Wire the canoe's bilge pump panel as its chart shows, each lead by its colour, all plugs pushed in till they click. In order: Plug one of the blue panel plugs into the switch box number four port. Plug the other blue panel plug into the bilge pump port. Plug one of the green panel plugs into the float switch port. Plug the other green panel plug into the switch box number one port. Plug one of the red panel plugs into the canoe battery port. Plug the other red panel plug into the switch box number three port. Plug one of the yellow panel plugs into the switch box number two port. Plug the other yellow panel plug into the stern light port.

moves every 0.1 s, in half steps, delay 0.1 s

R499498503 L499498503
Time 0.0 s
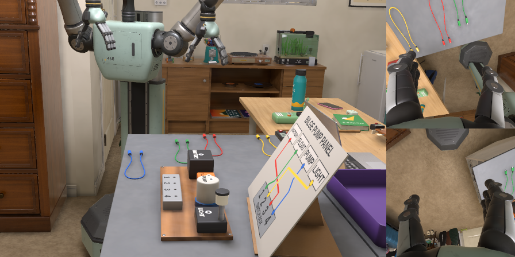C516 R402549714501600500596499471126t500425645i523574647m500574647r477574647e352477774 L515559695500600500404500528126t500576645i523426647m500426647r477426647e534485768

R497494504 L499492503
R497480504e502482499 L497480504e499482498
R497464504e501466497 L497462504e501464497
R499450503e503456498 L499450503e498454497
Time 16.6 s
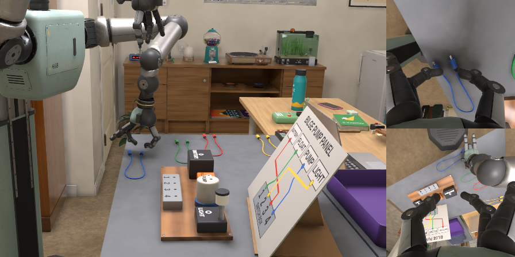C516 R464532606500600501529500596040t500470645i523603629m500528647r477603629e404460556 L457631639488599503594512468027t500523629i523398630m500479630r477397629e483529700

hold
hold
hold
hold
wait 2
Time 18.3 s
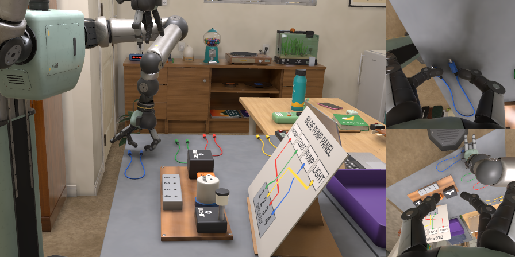C516 R463532606500600501529500596040t500470645i523603629m500528647r477603629e404460556 L457634640488599504594512468027t500523629i523398630m500479630r477397629e483530700

L499508503500502500500
L498508501e502498499
L497510499
L497510499
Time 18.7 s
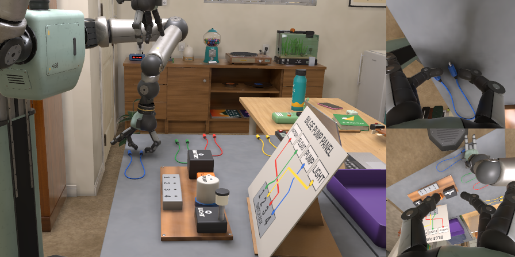C516 R463532606500600501529500596040t500470645i523603629m500528647r477603629e404460556 L457635640488599504594512467027t500523629i523398630m500479630r477397629e483531700

L497508499
L499508498
L499510498
L498510501
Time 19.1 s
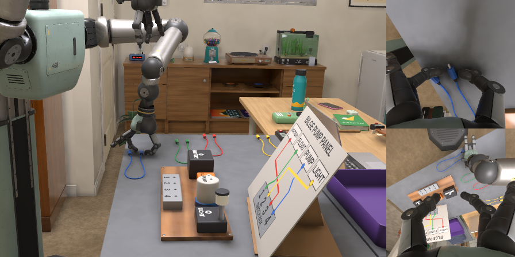C516 R463532606500600501529500596040t500470645i523603629m500528647r477603629e404460556 L457638640488599504594512468026t500523628i523398630m500479630r477397629e483533699

L497498499
hold
Lt500500501
L498498501
hold
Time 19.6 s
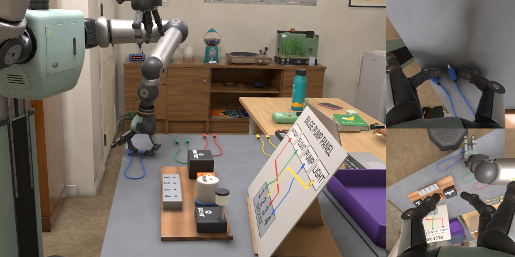C516 R463532606500600501529500596040t500470645i523603629m500528647r477603629e404460556 L457638640488599504594512467026t500523629i523398630m500479630r477397629e483533699

hold
R499500498499496498500 Lt500499500m500501500
R502502495500490496500 Lt500495500m500505500
R504506491499482494500
R508508489499476489500 Lm500505500
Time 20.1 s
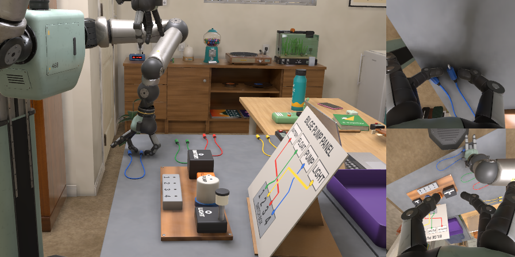C516 R464533606502600500524499597040t500470645i523603629m500528647r477603629e404460555 L457638640488599504594512467021t500520629i523398630m500481630r477397629e483532699

R513510486499470487500 Lt500497500m500505500
R514512483498466485500 Lt500497500m500505500
R514512483497466486500 Lt500497500m500505500
R514512483497464486500 Lt500496500m500505500
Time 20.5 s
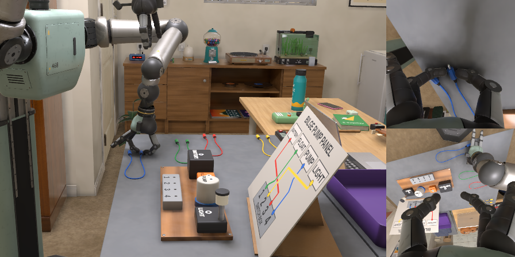C516 R468536603511599500501500600040t500470645i523603629m500528647r477603629e402460550 L457638640488599504594512467012t500517629i523398630m500487631r477397629e483532699

R514512483498464485500 Lt500498498m500505497r500501501
R515512482497464483500e488504470 Lt500491493i500502502m500516489r500505504
R515512482497464483500e487502473 Lt500485489i500505504m500524481r500506505
R514512483498464485500e491506471 Lt500484489i500508506m500525480r500506505
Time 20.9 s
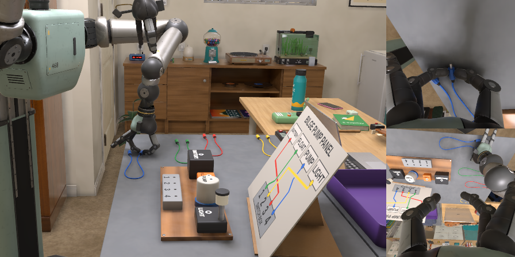C516 R472539599522597502474504596040t500470645i523603629m500528647r477603629e399461544 L457638640488599504594512468007t500515628i523399631m500490629r477400631e483532699

R514512483498466485500 Lt500483489i500507505m500526480r500506505
R514512483498464485500 Lt500483489i500507505r500506505
R514512483497464486500 L497496499i500507504r500507505
R515512482497464486500 L497490499i500507504m500527479r500506504
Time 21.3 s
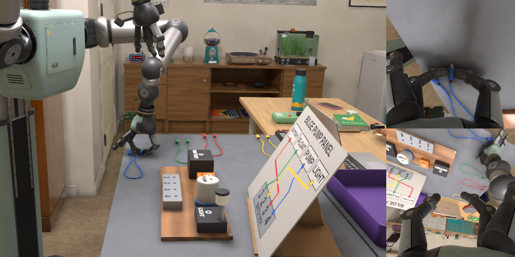C516 R475541596531595507453509588040t500470645i523603629m500528647r477603629e398462538 L457638640488599504594512468006t500514628i523407637m500490630r477406636e483533699

R516512484498466485500 L500478500498500501500i500507504
R515512482498466485500 L504466495i500507504m500527478r500504502
R514512483498464485500e492516465 L512450484493504504500i500507504r500504502
R515512482497464483500 L524438473488510507500i500506503r500504502
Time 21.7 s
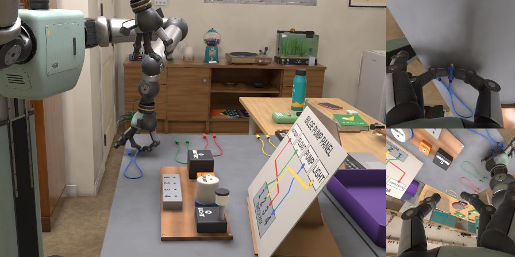C516 R479544593538591514433517572040t500470645i523603629m500528647r477603629e396466530 L458634640488599503594513467005t500514628i523416642m500490630r477412641e483530700

R515512482497464483500 L537432461483514510500r500505502
R516514484498464485500e511540450 L549430449479516512500
R516512484498464485500e511544450 L556428441476518514500r500505502
R517514481497464486500 L560430436474520515500
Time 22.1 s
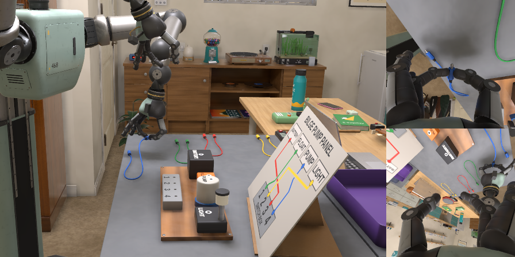C516 R483548589544586525417528548040t500470645i523603629m500528647r477603629e396473519 L467618629480597491588514455005t500514628i523422645m500490630r477419643e481522705

R515512482497464486500 L560430436473520513500
R514510485498464485500 L559430437473520513500
R516512484498466485500 L557432438474520515500e505480468
R517514481498466485500 L559432437472518516500e505480451
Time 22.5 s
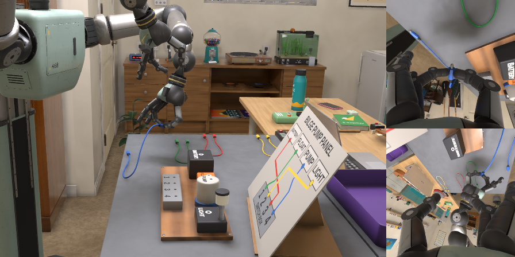C516 R487551585545582535411538524040t500470645i523603629m500528647r477603629e396480512 L480603615466591476579513440005t500514628i523422645m500490630r477421644e481518701

R517514481498464485500 L560432436472518516500
R516512484497464483500 L560432439473520513500
R514512485496464484500e511536478 L559432437473520513500
R516512484497464486500e515538478 L557434438474518515500
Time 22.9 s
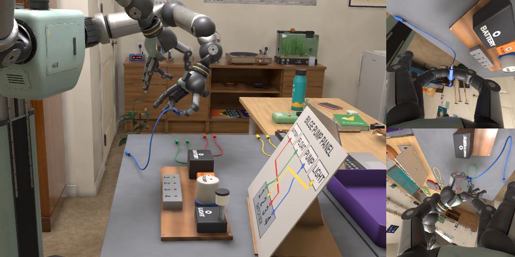C516 R491554582543578546413549499040t500470645i523603629m500528647r477603629e396486507 L493588601452580465567508426005t500514628i523422645m500491630r477421644e482514685

R516512484498464485500 L551442444477516513500
R518512483498464485500 L544448452478514510500
R517512486498466485500 L530462467483510507500
R517512490498466485500e524530493 L517472481490508503500
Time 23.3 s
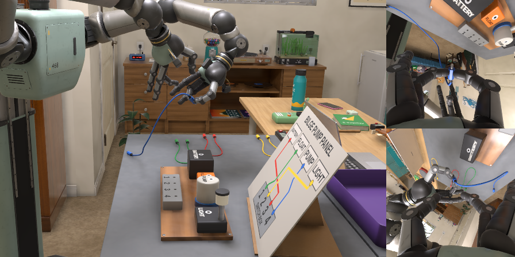C516 R495556578539575554421557478040t500470645i523603629m500528647r477603629e398491504 L503577590441570460558502419005t500514628i523422645m500491630r477421644e479511667

R517516497498470488500e529530498 L506486494495504503500
R516522505497476490500
R515524514499484494500
R513524518500492496500
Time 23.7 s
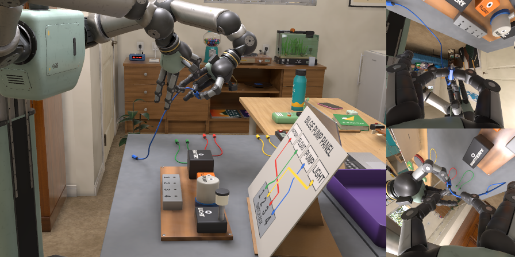C516 R499560576533572561434563460040t500470645i523603629m500528647r477603629e403496504 L505573587438567459555500417005t500514628i523422645m500490630r477421644e478511661

R507518517
R502512512
R500504509500500500500
hold
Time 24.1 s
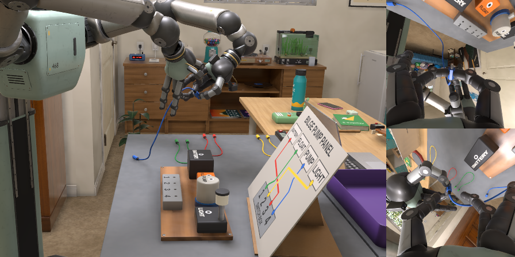C516 R501565579532572562436565458040t500470645i523603629m500528647r477603629e407497505 L506573587438567459555500417005t500514628i523422645m500490630r477421644e478511661

hold
hold
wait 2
R497498504 L497500504
hold
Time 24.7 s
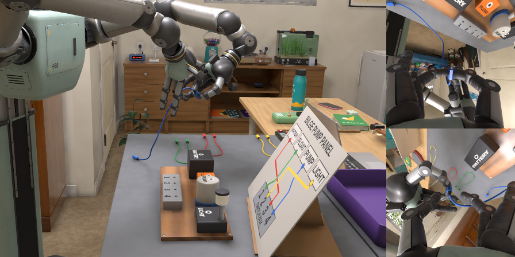C516 R501565580531572562436564458040t500470645i523603629m500528647r477603629e407498505 L506573587438567459555500417005t500514628i523422645m500490630r477421644e478511661

hold
hold
Lt500483489m500527476r500501501
hold
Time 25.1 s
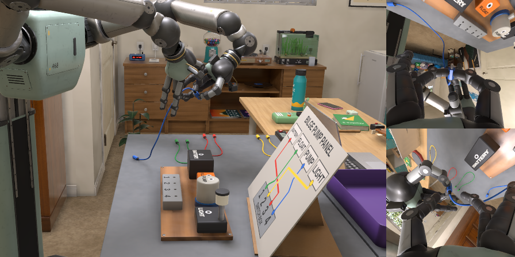C516 R501565580531572562436564458040t500470645i523603629m500528647r477603629e407498505 L506574587438567459555500417005t500514628i523422645m500490630r477421644e478511661

hold
R503504505499500498500t500503500m500496500
R507510508500500496500t500505500m500495500
R510516513m500495500
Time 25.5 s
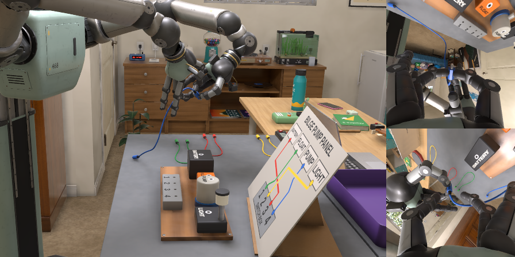C516 R502565580532572562437565458039t500471645i523603629m500527647r477603629e407498506 L506574587438567459555500417005t500514628i523422645m500490630r477422645e478511661

R509518516501502497500t500504500m500495500
R506516515t500504500m500495500
R504510511t500504500m500495500
Rt500504500m500495500
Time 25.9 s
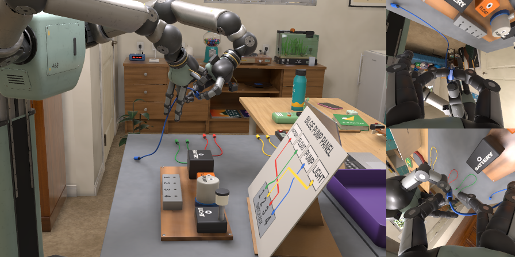C516 R504570583534571562437566458026t500476645i523603629m500520647r477603629e411500507 L506574587438567459555500417005t500514628i523422645m500490630r477422645e478511661

R497500504t500504500m500495500
Rt500504500m500495500
Rt500504500m500495500
Rt500504500m500494500
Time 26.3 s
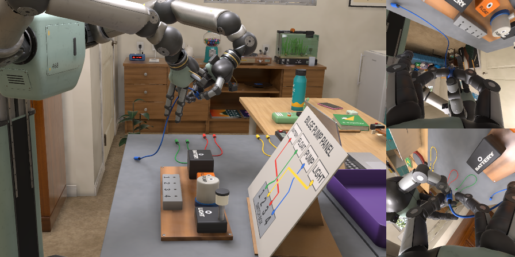C516 R504570583534571562438566458016t500480645i523603629m500515647r477603629e411500507 L506574587438567459555500417005t500514628i523422645m500490630r477422645e478511661

Rt500504500m500494500
Rt500505500m500494500
Rt500505500m500499499
Rt500507498i500499501m500489495r500499501
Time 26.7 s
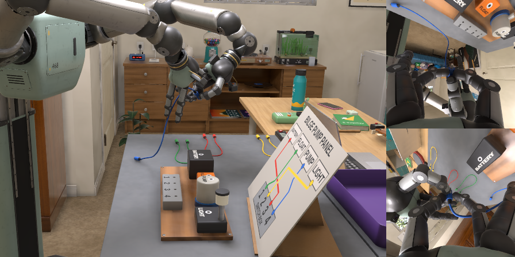C516 R504570583534571562438566458010t500483645i523603629m500511648r477603629e411500507 L506574587438567459556500417005t500514628i523422645m500490630r477422645e478511661

Rt500519491i500495504m500470483r500495504
Rt500529483i500494505m500457469r500494505
Rt500532481i500494505m500455465r500494505
Rt500529483i500494505m500458468r500494505
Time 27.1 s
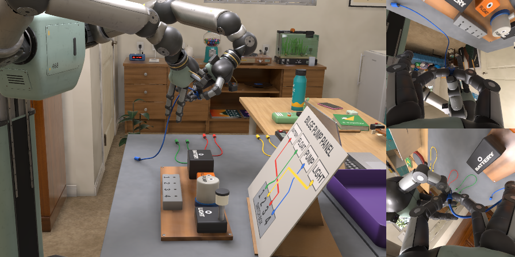C516 R504570583534571562438566458006t500485645i523599632m500509647r477599632e411500507 L506574587438567459555500417005t500514628i523422645m500490630r477422645e478511661

Rt500523488i500494505m500464477r500494505
Rt500518492i500493505m500472484r500493505
Rt500514494i500493504m500476488r500493504
Ri500493504r500493504
